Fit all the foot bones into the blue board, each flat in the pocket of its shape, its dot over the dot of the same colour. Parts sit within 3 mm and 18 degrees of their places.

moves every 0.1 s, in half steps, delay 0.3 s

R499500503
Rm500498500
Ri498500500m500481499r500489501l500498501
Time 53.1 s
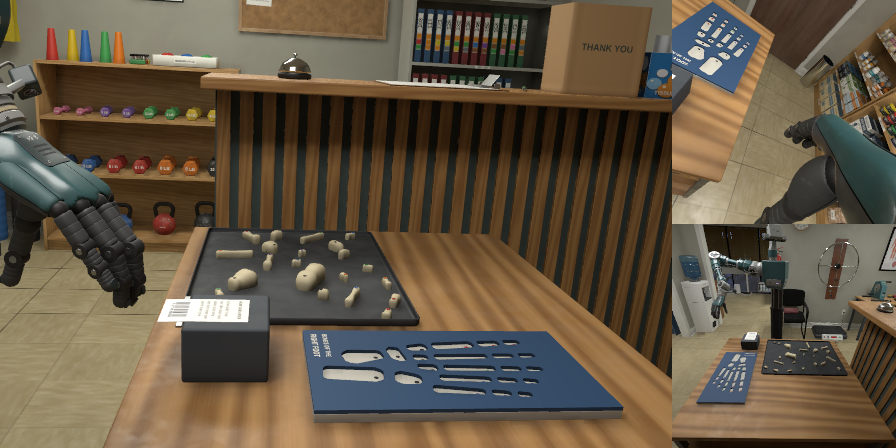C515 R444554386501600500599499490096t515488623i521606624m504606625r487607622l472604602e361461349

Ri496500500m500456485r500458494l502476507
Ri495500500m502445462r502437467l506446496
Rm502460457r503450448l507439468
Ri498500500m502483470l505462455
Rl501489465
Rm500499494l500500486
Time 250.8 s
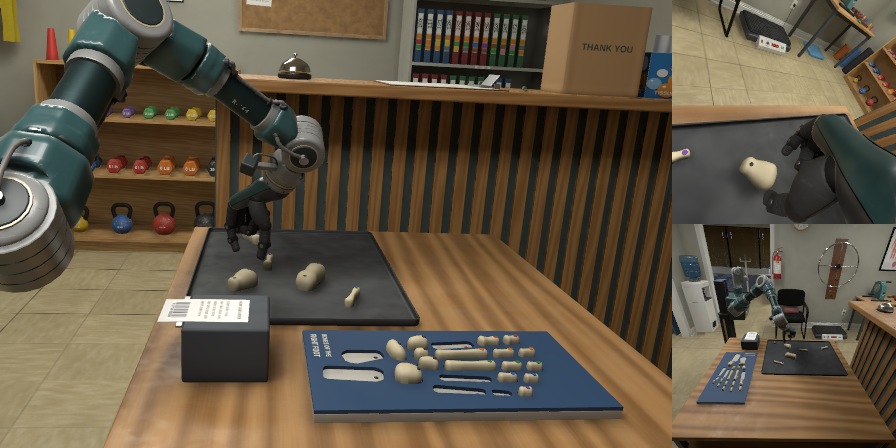C515 R464587520501600500419501559030t515516624i515578625m507544574r490540566l478539559e429497470

R498502496
hold
R499500498
hold
R498506501
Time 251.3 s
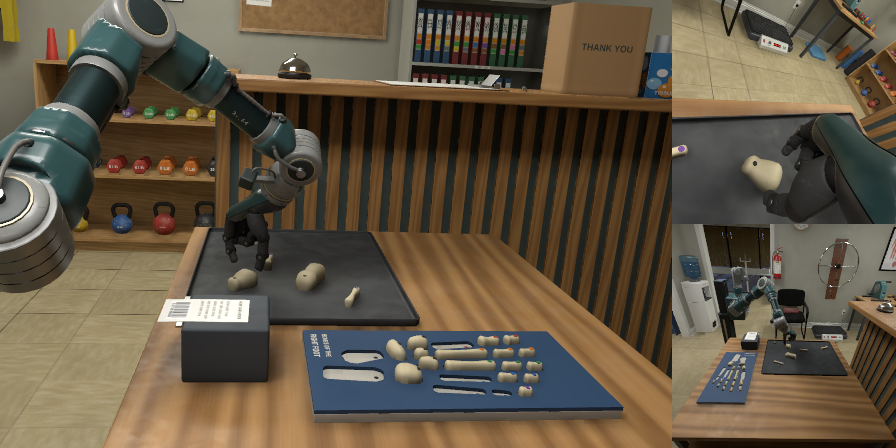C515 R464591520501600500419501559030t515516624i515578625m507544574r490540566l478539559e429498471

R498514501501502502500
R497522499
R499526498
R499522498
R499518498t500503500i500498500
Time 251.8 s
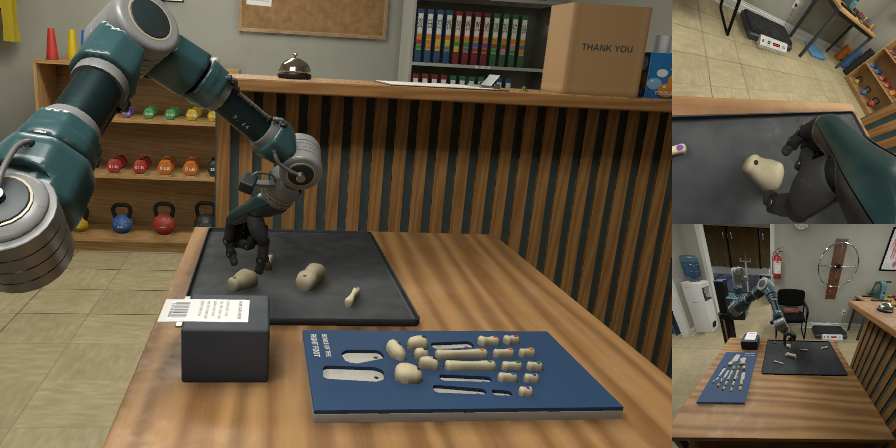C515 R464594520500600500420500560030t515516624i515578625m507544574r490540566l478539559e430500473

R497510497t500505500i500495500
R497506497
Rt500504500i500495500
R499500498t500504500i500496500
Rt500504500i500496500
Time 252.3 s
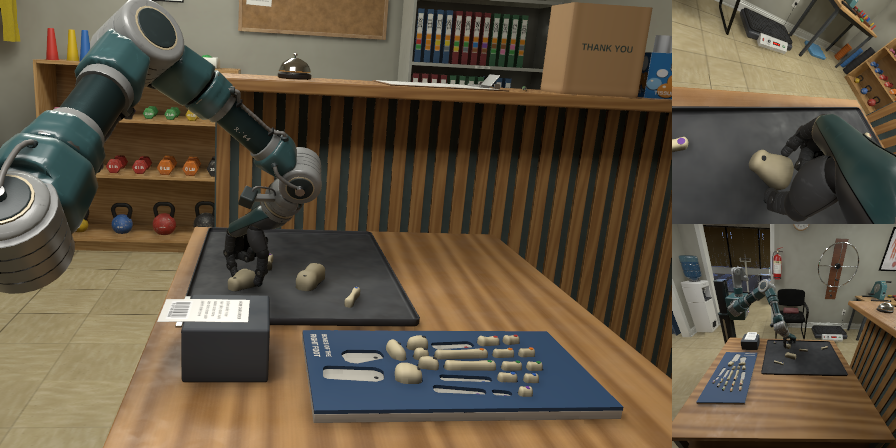C515 R464599520500600500420500560024t515520624i515574625m507544574r490540566l478539559e431502474

Rt499499500i501500500
Rt500503499i501496499m500500499r500500499
Rt500504499i501495499m500500497r500500497l501501498
Rt500505499
R497490499m500500497r500500497l501501497e505496496
R499478498m500500497r500500497
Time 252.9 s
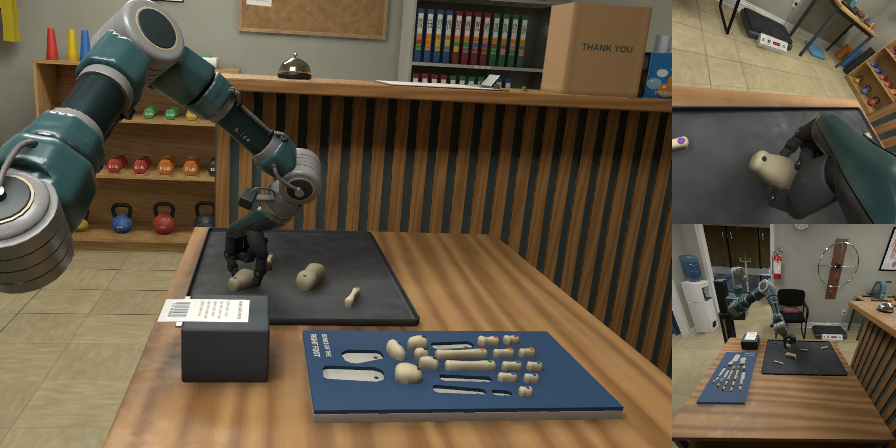C515 R464599520500600500420500560021t515522624i516571625m507544573r490540565l478539559e431502474

R500466496502502499500t501505499i500495499m500500497r500500497l500500498
R502456495499506498500m500500497r500501498l500501498
R513448490500520500500m500500497r500501498
R528444484502538499500
R543454474502558499500e491464471
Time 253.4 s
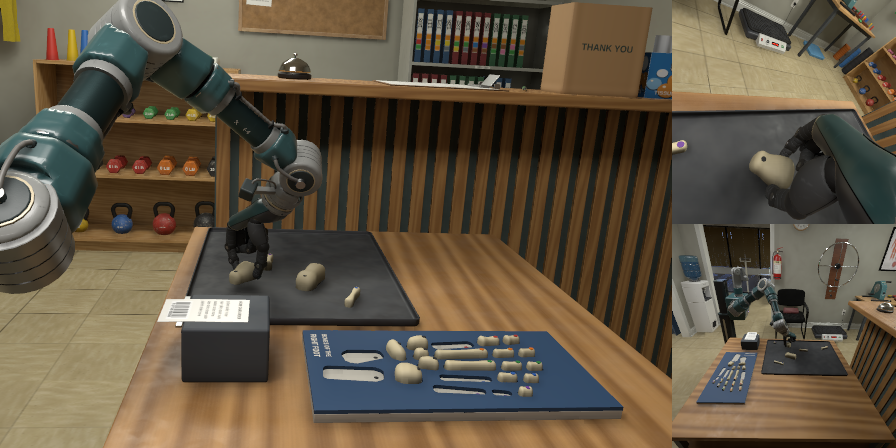C515 R465592520501600500422500562020t516522624i515571625m507544568r490541560l479540554e430498472

R553468466501572497500e486470476
R560484461501582497500e480480482
R559492459501586497500e475488491
R556496456501586497500e468494496
R554498452501586497500e464500502
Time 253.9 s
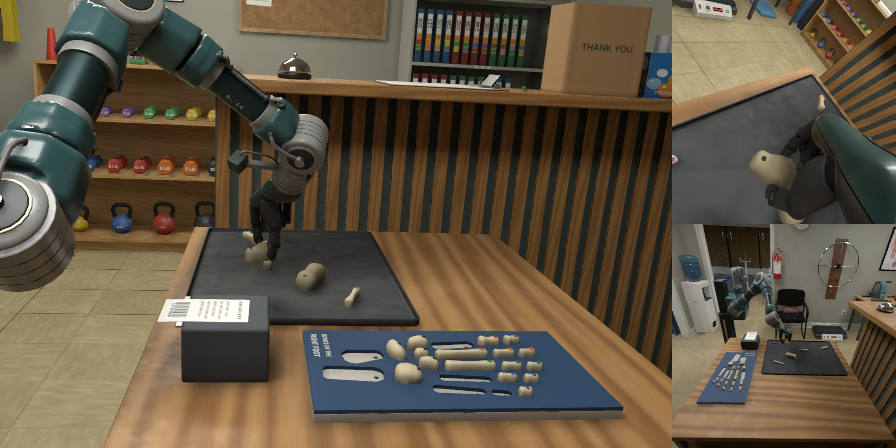C515 R476583514501600501463500593020t516522624i515571625m507544566r490541560l479541554e426490465

R551500451500586496500e459508506
R549500450498586496500e468500500
R544498450499586498500e483486485
R544498448499584498500e497478477
R535500449499578498500e498486484
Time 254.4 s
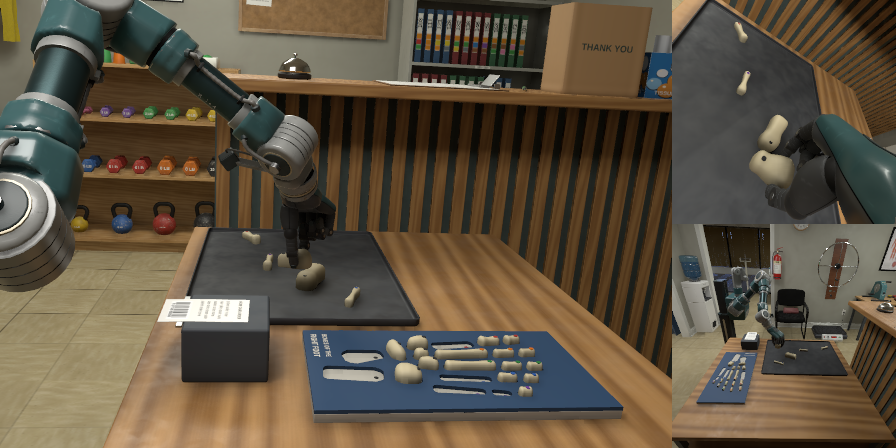C515 R491583502503600499539500592020t516522624i515571625m507544566r490541560l479541554e417489464

R529498454497570497500e493496494
R526498457497566497500e476522521
R528498456499566498500e455556553
R525500455499568498500e446584569
R523498450497572499500e452596569
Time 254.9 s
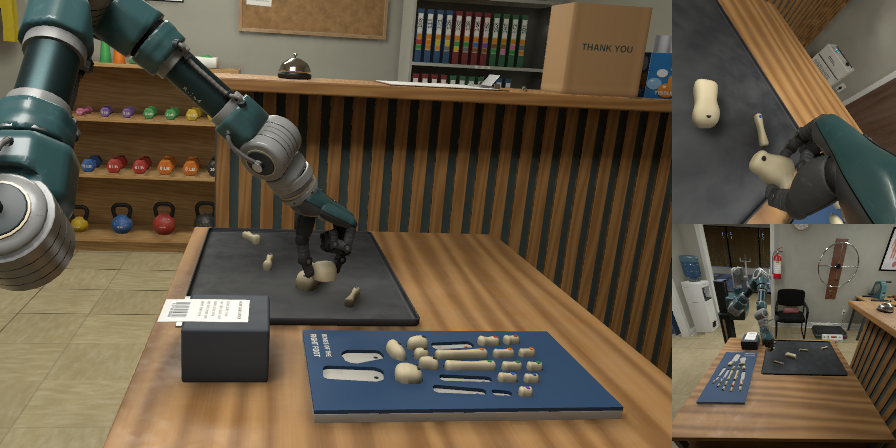C515 R501583488502600497591499541020t516522624i515571625m507544566r490541560l479541554e414486461

R524498443498578501500e473592561
R526498436498584501500e496584554
R524500432498586501500e513592553
R521500429497588499500e527594550
R518500428498588501500e545584542
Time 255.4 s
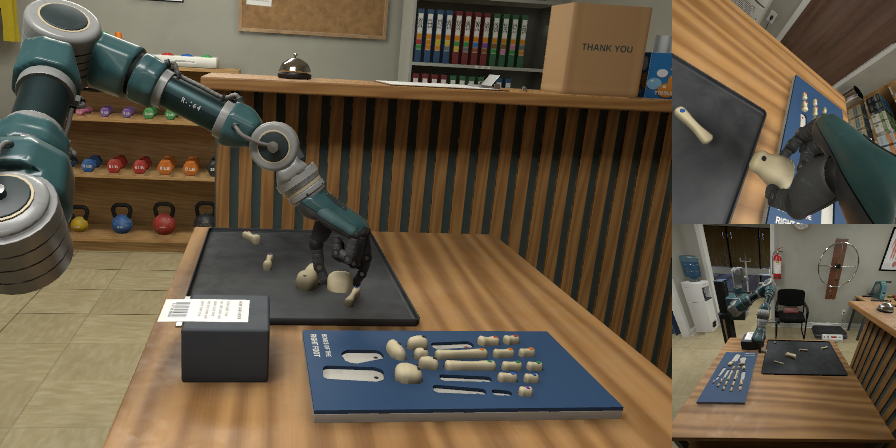C515 R507583476499600495598500481020t516522624i515571625m507544566r490541560l479541554e405507476

R516498427500586500500e560566532
R514498428501582502500e569548522
R509506436499570503500e568538513
R505514448499556503500e559530508
R502522467500536500500
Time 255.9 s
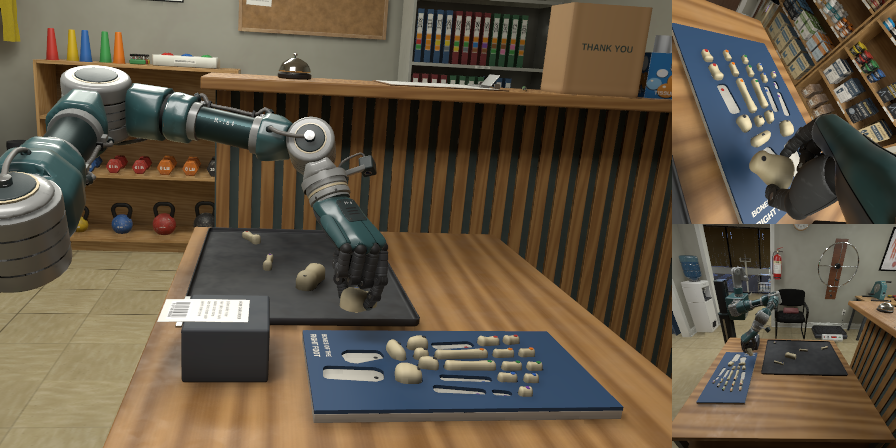C515 R512583457495600497557500418020t516522624i515571625m507544566r490541560l479541554e416526486

R500528483500518500500
R497530493
R498526496
R499516498
hold
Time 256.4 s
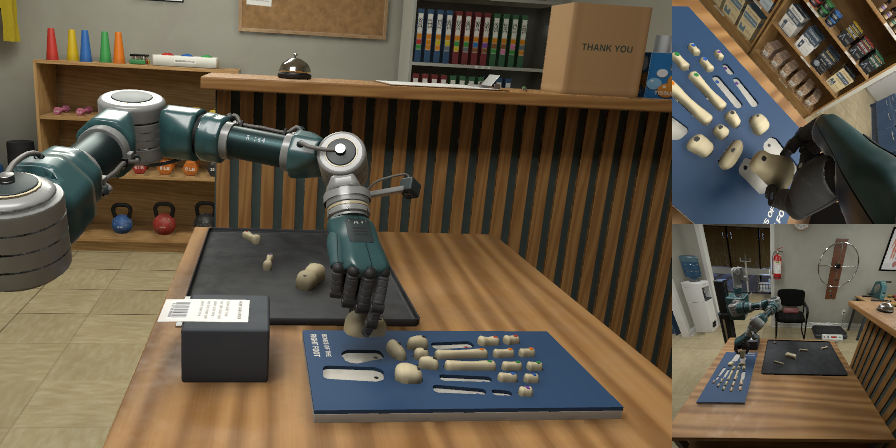C515 R513589450494600498531500405020t516522624i515571625m507544566r490541560l479541554e425532487

hold
hold
R497508497501502497500
R494520496503502497500
R495522498
R497516499e504504500
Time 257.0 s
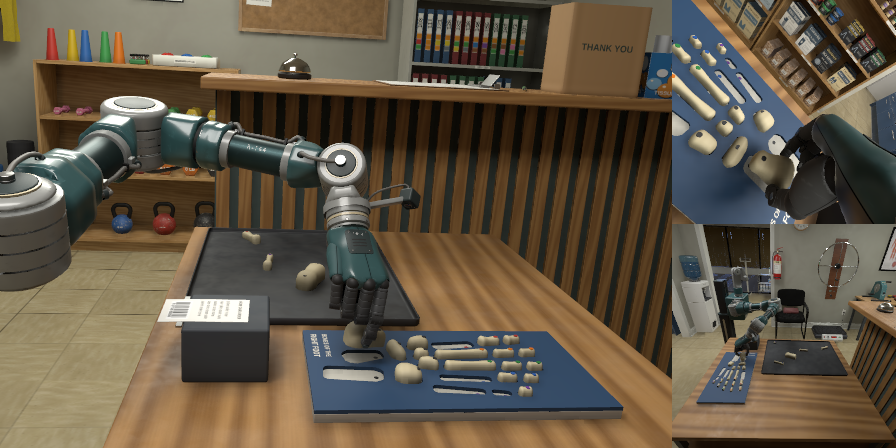C515 R513592450494600498531500405020t516522624i515571625m507544566r490541560l479541554e425534488

R502508499
R502502499501500497500t500503500i500496500
R499502498503500490500t500501500i500499500
R495504498505500485500t500499500i500501500
R494502496504500488500t500499500i500501500
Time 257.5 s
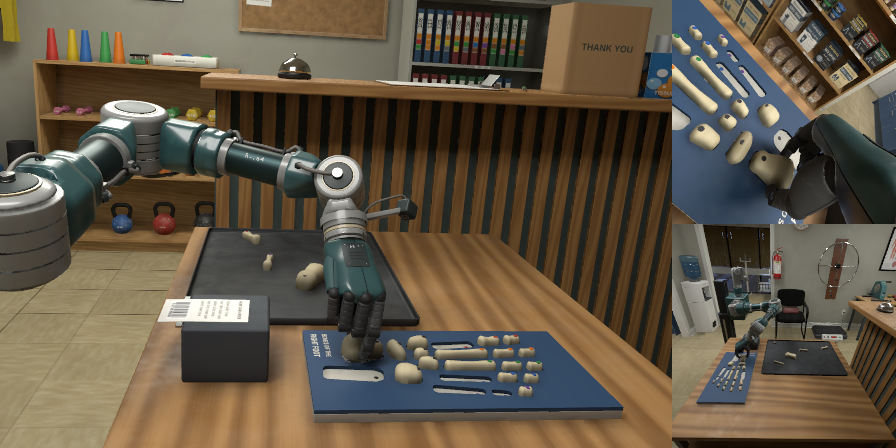C515 R513596450495600499530500405020t516522624i515571625m507544566r490541560l479541554e425535488

R497500497t500498500i500502500
hold
hold
R497490499t500498500i500501500m500500504r500500502l500499502
R497480499i500501500m500500506r500500503l500498503
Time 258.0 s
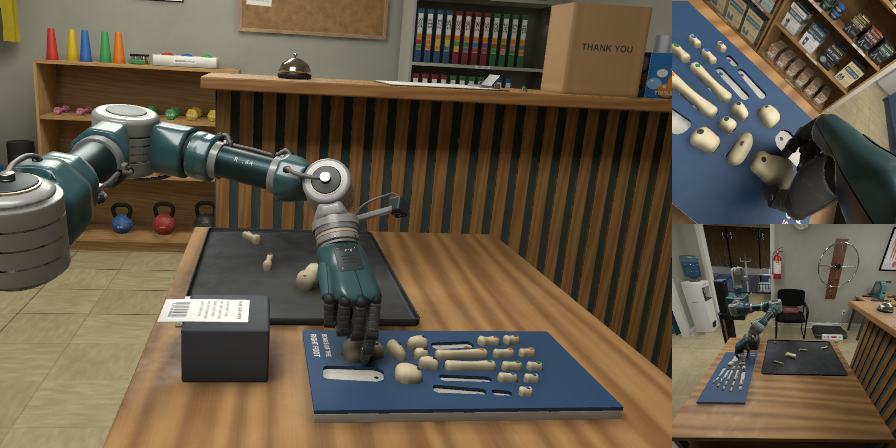C515 R513597450503600501530500405024t515520624i515574625m507544566r490541560l479541554e421537488

R497468503i500501500m500500506r500500503
R497458510500498500500t500503500i500497500m499500504r500499505l500499504e498480496
R496450534500492500500t500505500i500495500e485476495
R493450563501486497500e474480495
R488468598501480497500t500504500i500495500m500500501e462496498
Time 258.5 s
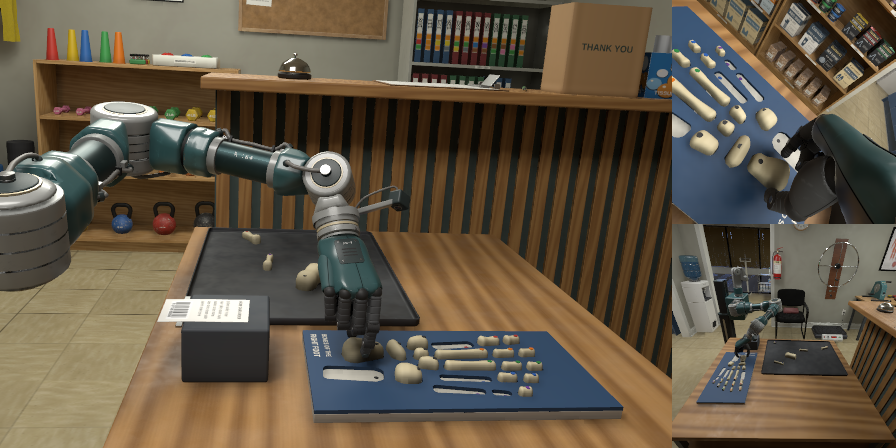C515 R513592451503600501530500405026t515519624i515575625m507543573r490541563l478539557e420534488

R483486623501472497500t500504500i500495500e463508500
R478500638501466497500e459516499
R473500641503464497500t499500500i500499500e462512498
R468500640503460497500t500504499i501495499m500500498r500500498l501501499e469508498
R466498639503458497500t500501500i500499500m500501500r499500500l501500500e475506497
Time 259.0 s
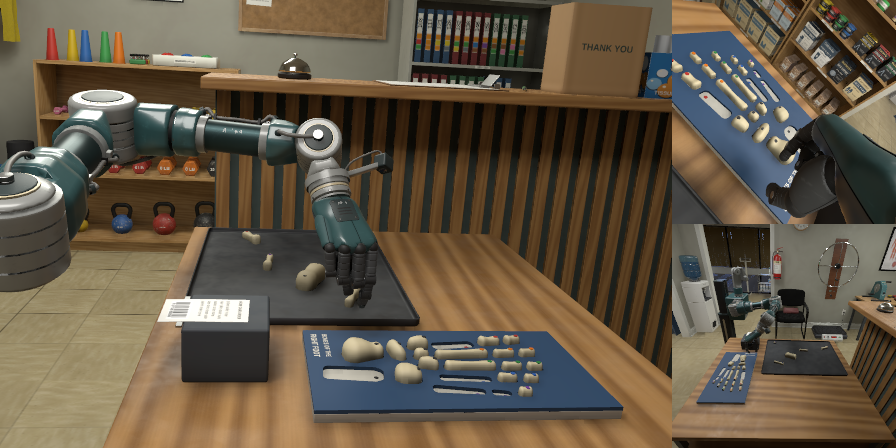C515 R510584474504600502547500412015t515525624i515568625m506543574r490540566l478539560e411533487

R461500637504456498500t500502500i500498500e477506496
R455498635506454498500t500504499i500496499m500500498r500501498l500500498e482508499
R450498632506450498500t500501500i500499500m500500501r501500500l500501500e481504497
R447500629506448498500t500499500i500502500r500500501l500500501e490488496
R444500628506446498500i499503501e499464492
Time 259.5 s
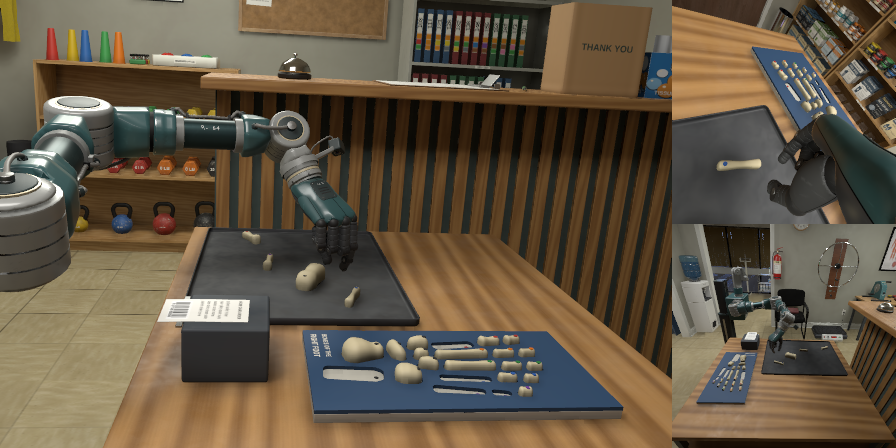C515 R501584511505600506575500434012t515528624i516565625m506544574r490540566l479539560e403535486

R442498627506444498500t500499501e511450491
R436498625508442499500e520448492
R432498625508438499500e532454494
R427498623508436499500e543460495
R424498621507434501500e550482501
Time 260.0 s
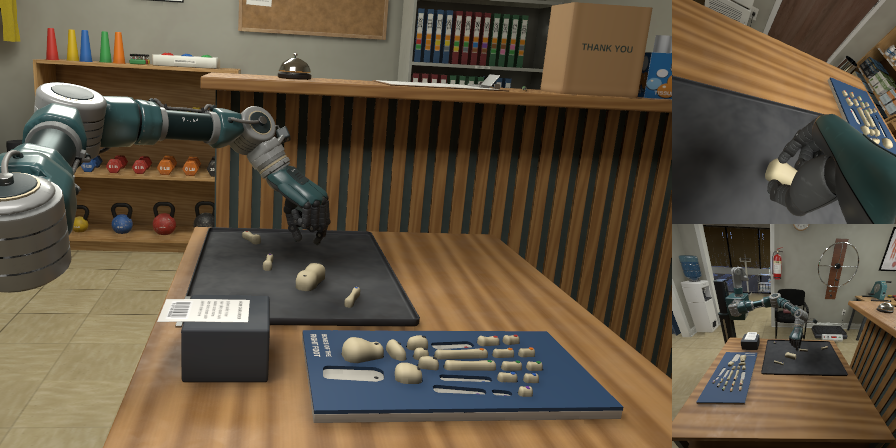C515 R487585546503599511597500477012t515528624i515566626m506544574r490540566l479539560e403526484

R422496616508434503500e543514511
R423500609508436503500e535546516
R432512588507446501500e532558520
R448524564505458502500e533560517
R471534535503474503500e526552511
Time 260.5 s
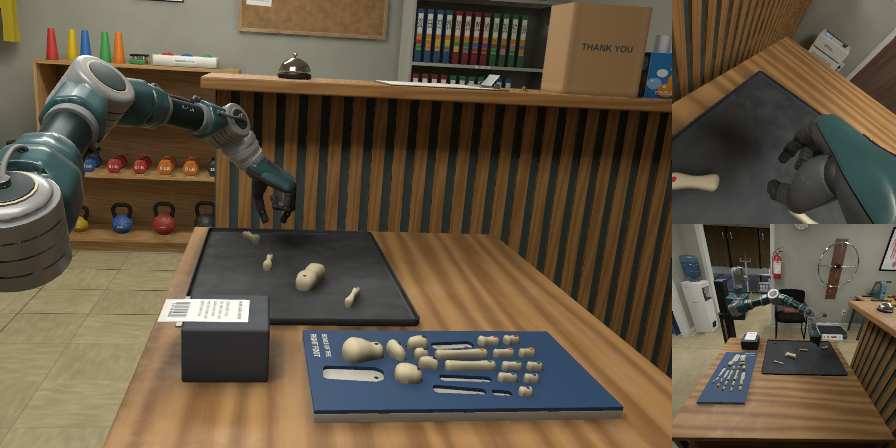C515 R465584580493598516592500539012t515528625i515566626m506544574r490540566l479539560e413525485

R486536514503486501500e513542510
R496530502e504532505
R498522496e502524504
R500512496
hold
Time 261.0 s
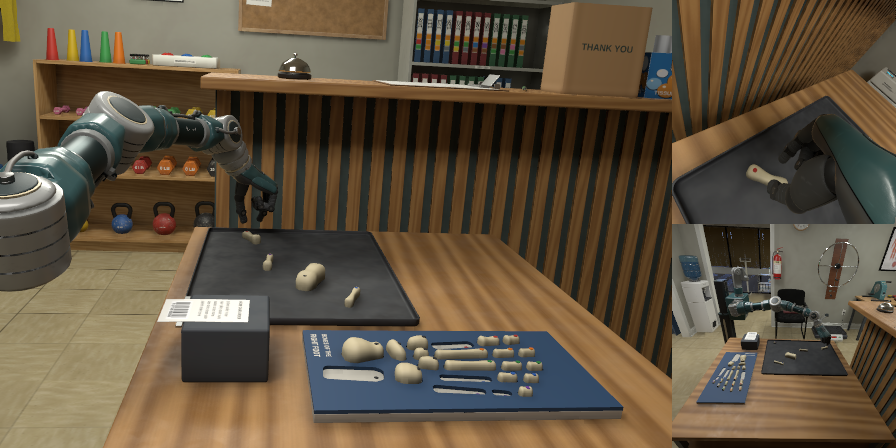C515 R457591590488598516581500558012t515528625i515566626m506544574r490540566l479539560e416536488

hold
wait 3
R500498494
hold
hold
hold
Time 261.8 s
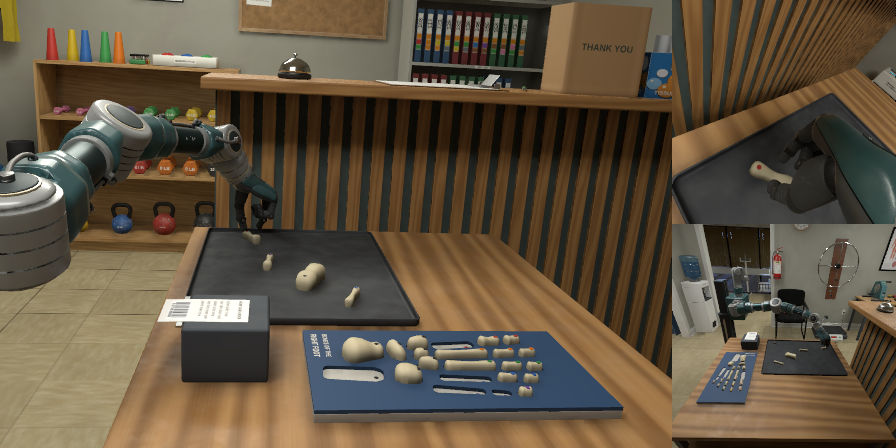C515 R457594590488598517581500558012t515528625i515566626m506544574r490540566l479539560e416537488

R498504496
R498512496501502502500
R498520496
R498522496t500504500i500496500
R498518494t500506500i501494500
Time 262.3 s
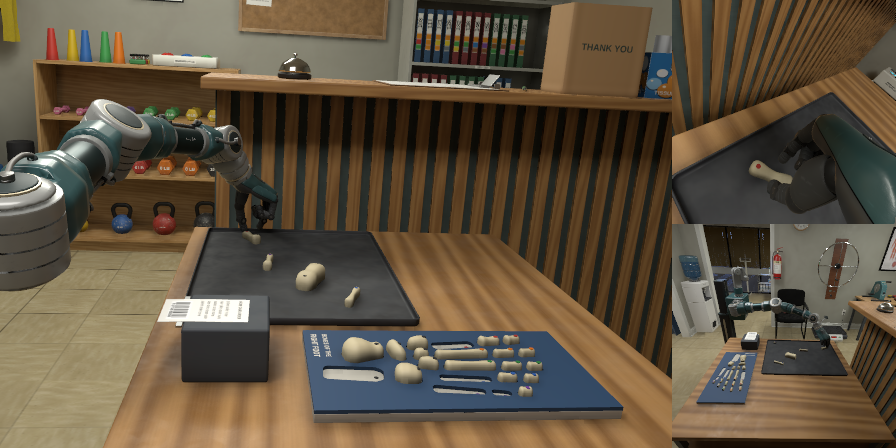C515 R457595590488598517582500558012t515528625i515566626m506544574r490540566l479539560e415538488

R498510496t500506500i501494500
R497504497t500506500i501494500
Rt500501499i500498499
R498500496t500505498i500494498m500500499r500500499l500500499
Rt501506498i501493498m500500497r500500497l501500497
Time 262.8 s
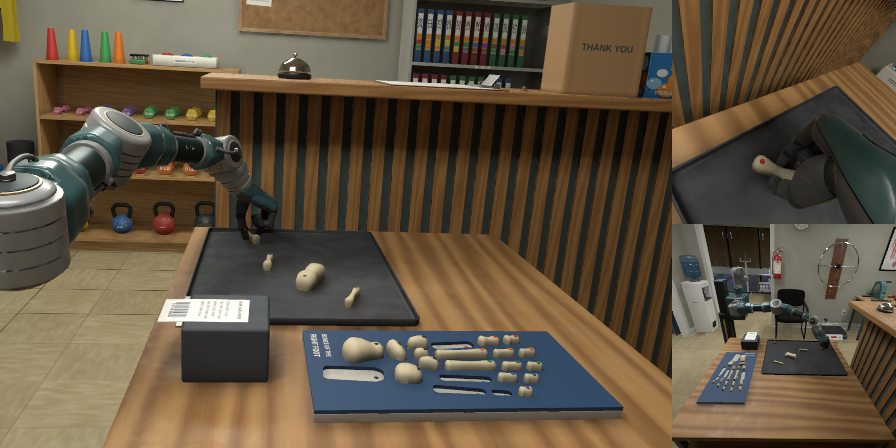C515 R457599590487598517582500557004t515533625i516561626m506544574r490540566l479539560e415540489

hold
Rm500500497r500500497l501500497
Rt500506498m500500497r500500497l500500497
R498490496m500500497r500500497
R498480494
R500466494m500500497r500501498l500501499
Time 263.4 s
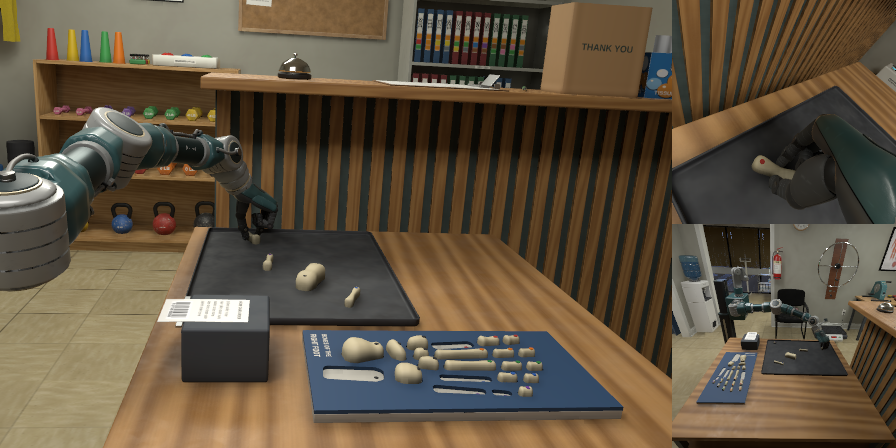C515 R457599590487598517582500557003t515534624i516560626m506544570r490540562l479539556e416540489

R504454488500504500500
R519446466499514498500
R535442443499524498500e474436485
R556454415499536498500e478420477
R570470392500544500500e485420474
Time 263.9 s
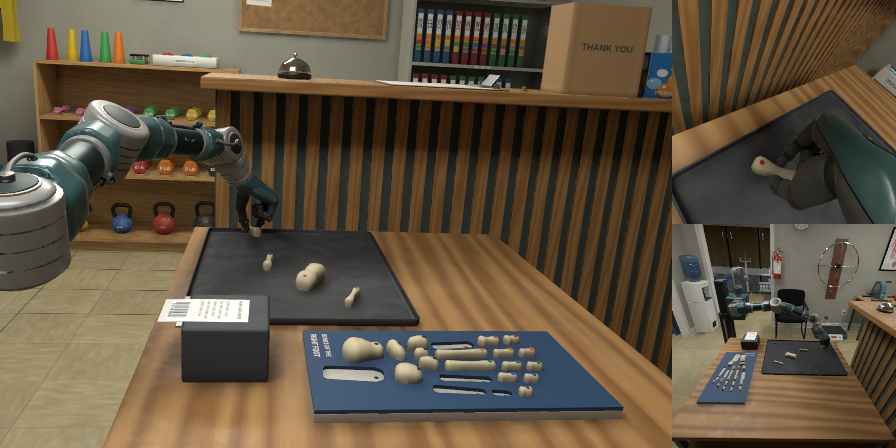C515 R459591587488598517584501554003t515534624i516560626m506544567r490541560l478540554e413534487

R579488380497550499500e494432474
R582494376497554499500e505442476
R583498376497554499500e512456482
R584498373497554499500e509476490
R583498376496554500500e507492497
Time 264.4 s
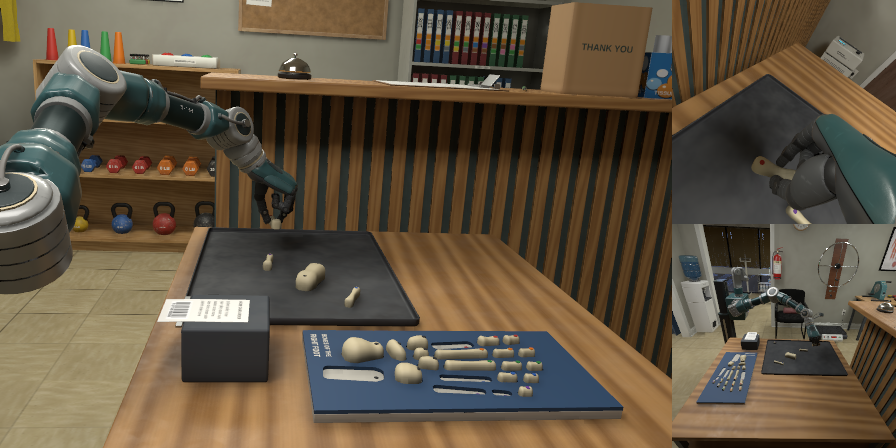C515 R475584564495598520597500522003t515534624i516560626m506544567r490541559l478540554e408513480

R583498376496556500500e518498501
R585498375497556499500e526502505
R585498375497556499500e526516511
R583498376497554499500e522540523
R584498377496554502500e527560530
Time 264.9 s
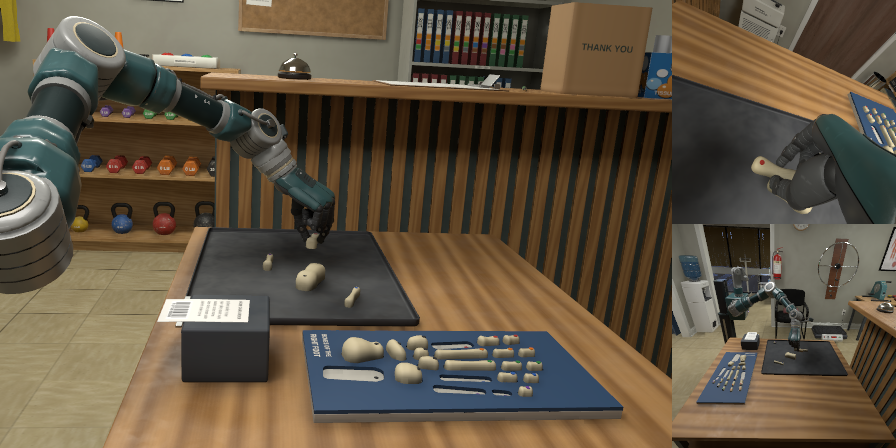C515 R497584532504598518597501474003t515534624i516560626m506544567r490541559l478540554e411508478

R582498378498554501500e540572534
R582498378498554501500t502506499r500501499l500501499e556566527
R582496378498552501500
R584496377498552501500e592546508
R581498381498552501500
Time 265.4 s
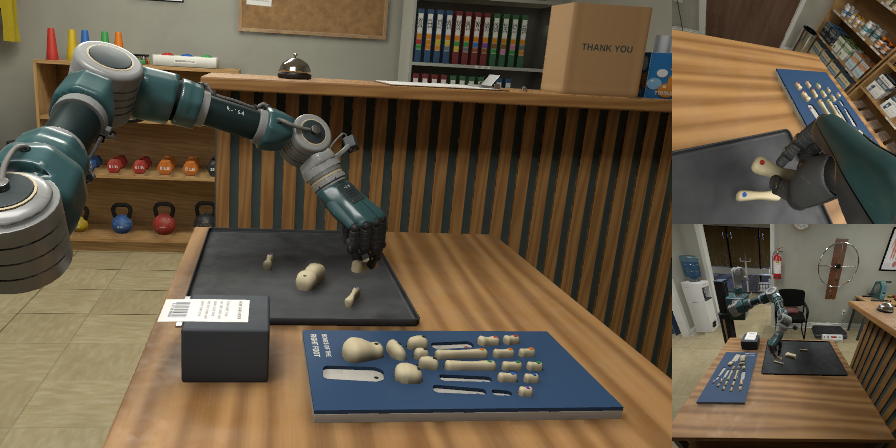C515 R520584500511599512573501431003t515534624i516560626m506544567r490541559l478540554e420521484

R578500389498550501500
R564504407498540501500
R546512427500530500500e575520483
R524522458499518498500e545514488
R510528481499508498500e526520496
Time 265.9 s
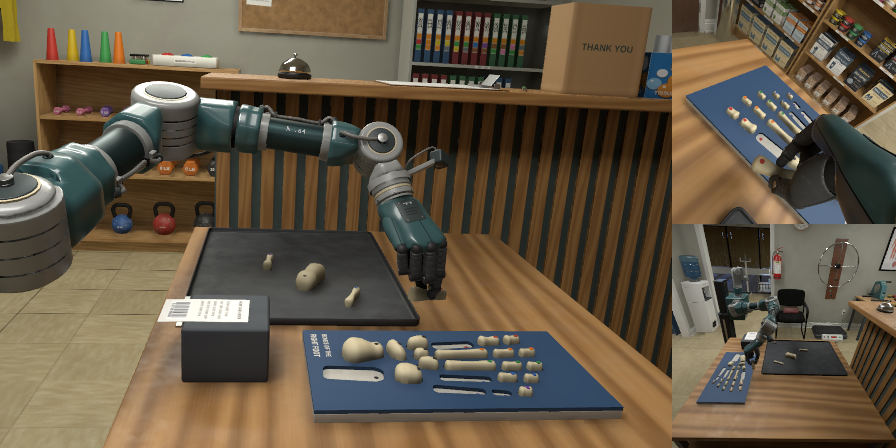C515 R542584470513599505534500406003t516534625i516560626m506544567r490542559l478541553e444530484

R502528495e513518499
R498522496500500500500e511516500
R498512496
hold
hold
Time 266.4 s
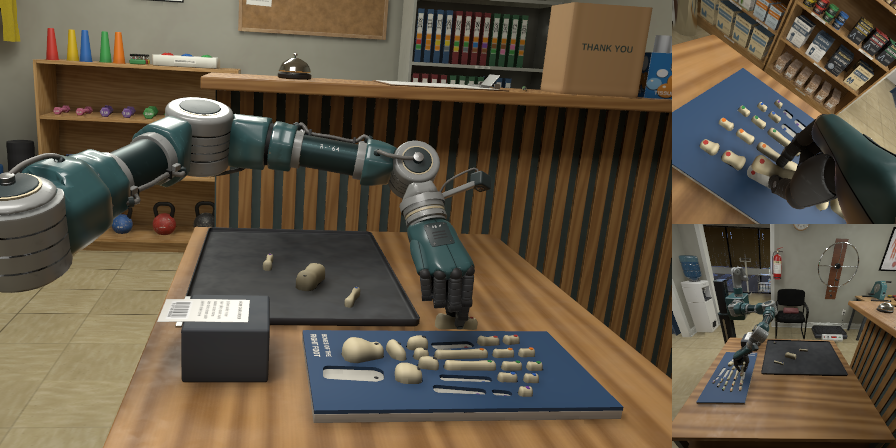C515 R547591463514599503524500403003t516534625i516560626m506544567r490542559l478541553e450533482

hold
hold
R497498499
R496498502
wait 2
Rt500506499
hold
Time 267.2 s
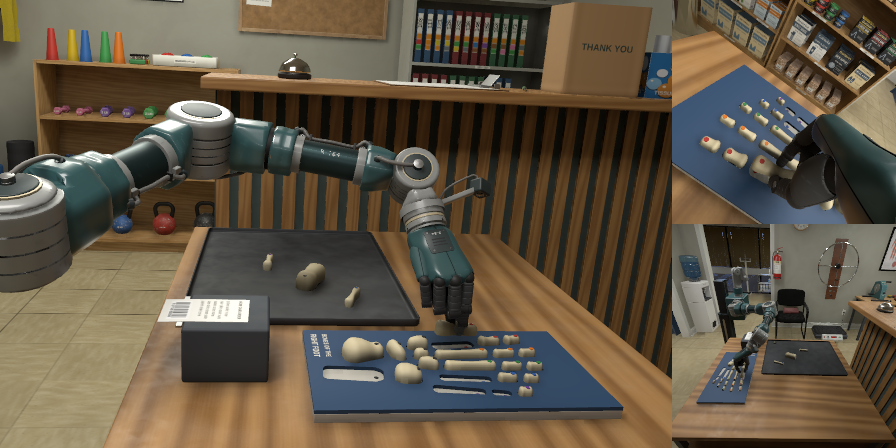C515 R547592463514599503524500403003t516534625i516560626m506544567r490542559l478541553e450534483

R498500496
R496506495500498500500
R493510494500496500500
R494512496
R497512497
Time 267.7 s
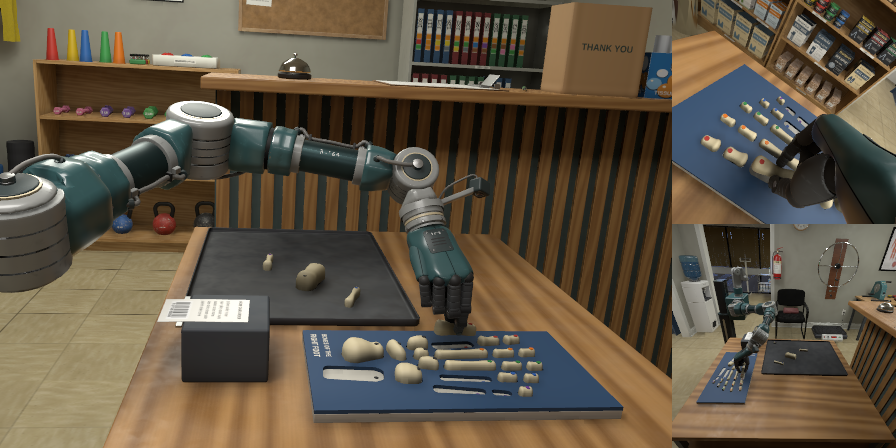C515 R547592463514599503524500403003t516534625i516560626m506544567r490542559l478541553e450534483

R498512496
R498510496
R499506498
R502502499502500499500t500504498i500495498
R500502500502500495500t500501500i500498500
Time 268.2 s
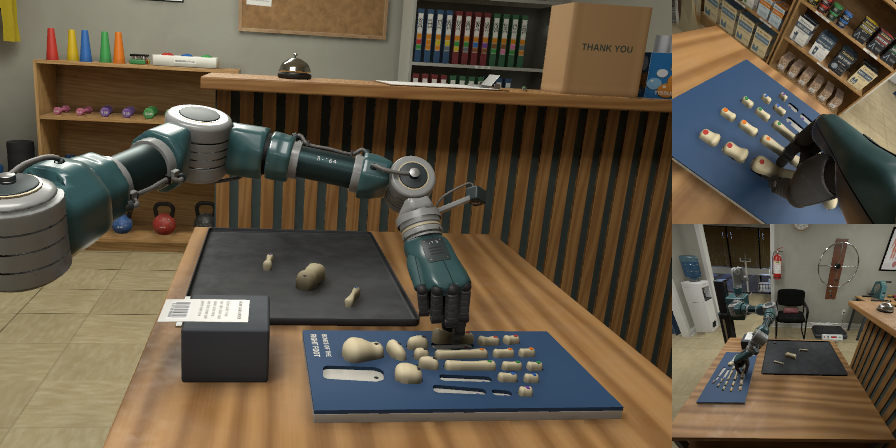C515 R546596462514599503525500403003t516534625i516560626m506544567r490542559l478541553e449536483

R497504497503500490500t500499500i500501500
R495504498503500490500t500499500i500502500
Rt500498500i500502500
Rt500498500i500503500
Rt500495500i500504500
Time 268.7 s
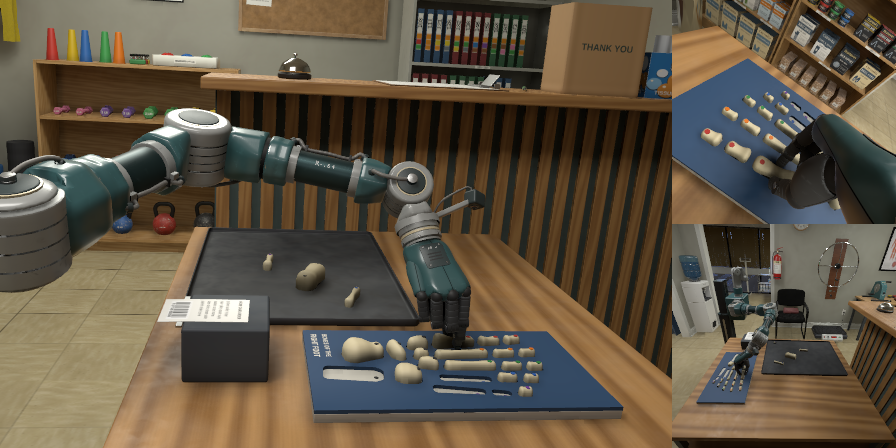C515 R547597462518598504525500403005t515532625i516561626m506544567r490542559l478541553e447537484

Rt500495500
R497498499t500495500
R497490499t500496500
R497480499e503486497
R496466502500498500500t500501500i500499500m500500502r500500502l500499502
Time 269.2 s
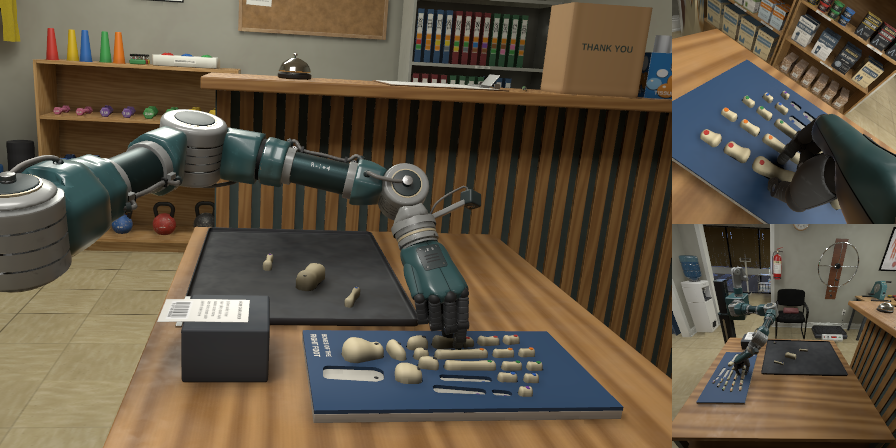C515 R547597462519598505525500403010t516529625i516565626m506544567r490542559l478541553e447537484

R491456506500496500500t500499500i500503500r500498503l500499504
R479448523498490505500t499494500i499508500m500500502r500498504l500500503
R463448543497480508500t499492500i499509500m500500502r500498503l500500502
R443464568496470510500t500494500m500500502r500500502l500500502
R428486588493462514500m500500502r500500502e437502515
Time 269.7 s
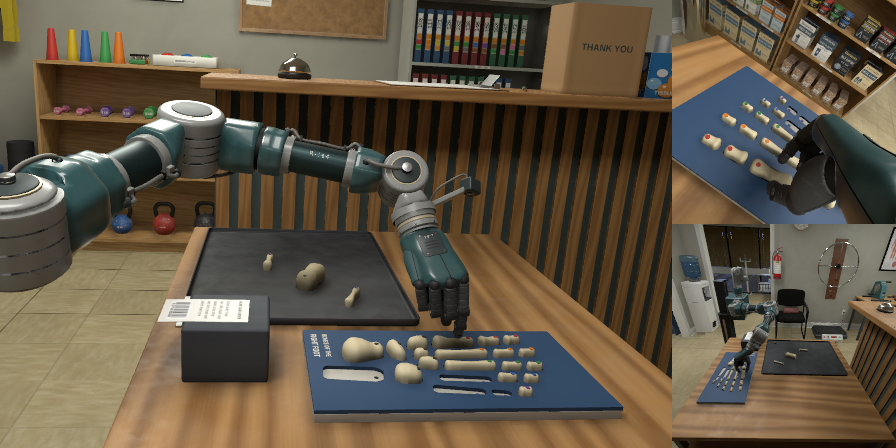C515 R546590464519598505527500404014t515526625i516567626m506544568r490540561l478540556e444532484

R420500601492456516500m500500504r500501503l501499502e434508514
R419502604490454517500e437502508
R417500605489454515500e441496504
R417498605489454515500m500500501e449496501
R415500605488454513500e452498500
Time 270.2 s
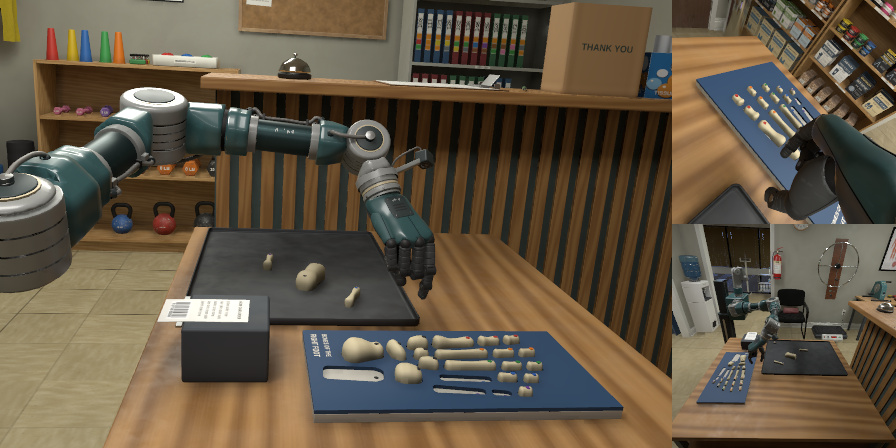C515 R529584485506600503556499417025t515519625i515575626m506544572r490540565l478540559e427530487

R415500605486454512500e461500499
R417500603485454510500
R421500599487456510500
R435502580488464507500e492504501
R451504559491474506500
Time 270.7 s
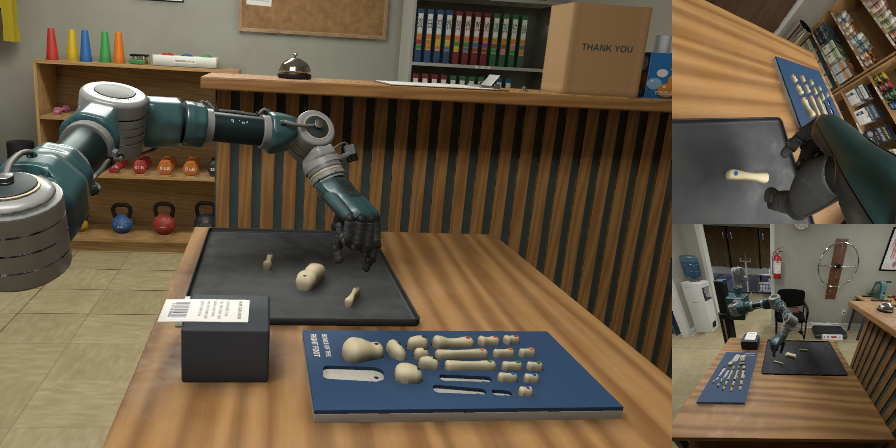C515 R506585513495599490585499447025t515519625i515575626m506544574r490540566l479539559e414530487

R472514533494486502500
R486526514498494501500e505512502
R496530502e507506501
R498522496
R498512496
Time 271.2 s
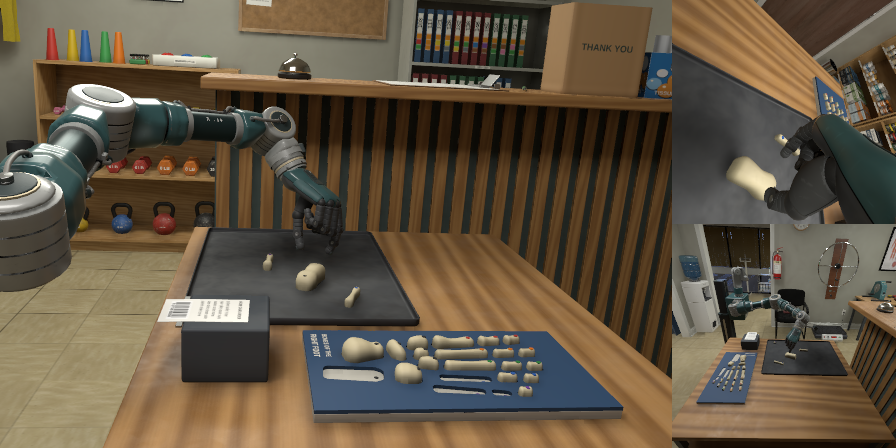C515 R493587529494598479595499470025t515519625i515575626m506544574r490540566l479539559e412532487

hold
hold
hold
R497504499501500502500
R496514500
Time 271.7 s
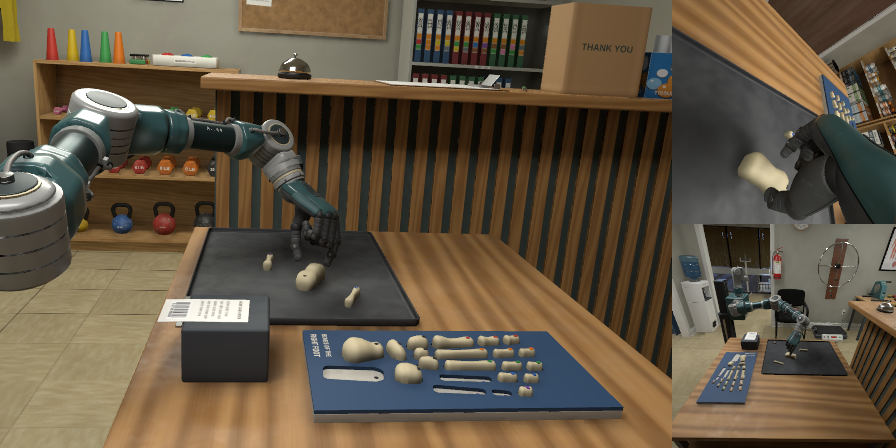C515 R493591529494598480595500470025t515519625i515575626m506544574r490540566l479539559e412532487

R497524499501500502500
R497528499
R499524498
R499518498t500504500i500495500
R499510498t500506500i500493500
R498506496i500492500
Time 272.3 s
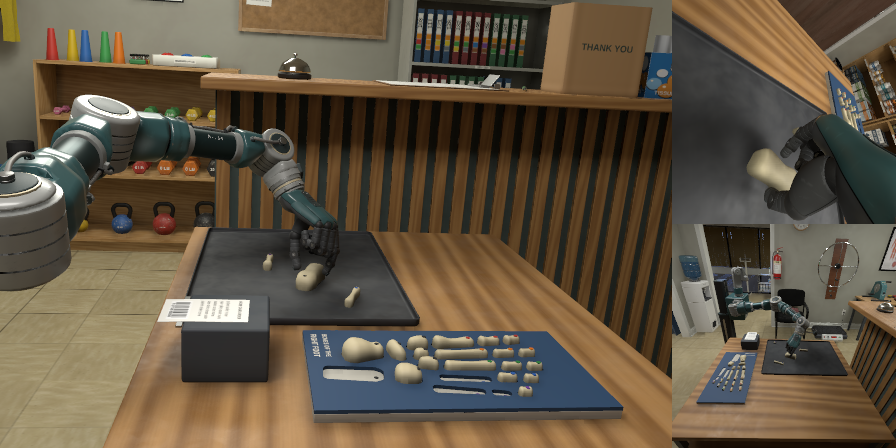C515 R493597529493598480595501470025t515519625i515575626m506544574r490540566l479539559e413536488

Rt500505500i500497499
Rt500501500i500496499
Rt500505499i501492498m500500499r500500499
Rt500506498i501490498m500500497r500500497l500500497
Ri501491498
Ri501492499m500500497r500500497
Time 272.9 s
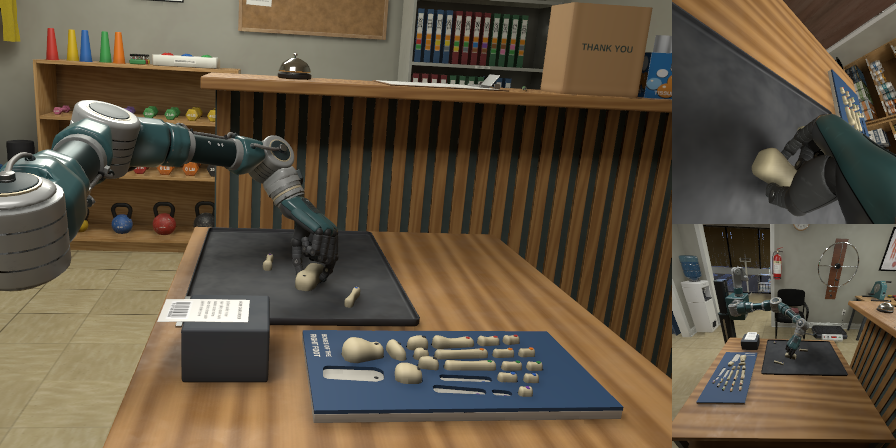C515 R493599529493598480595501470017t515524625i515569626m506544574r490540566l479539559e413537488

R497496499i501493499m500500497r500500497l501501498
R497490499m500500497l501501498
R499478498
R498458496m500500498r500501498l500500498
R498442496
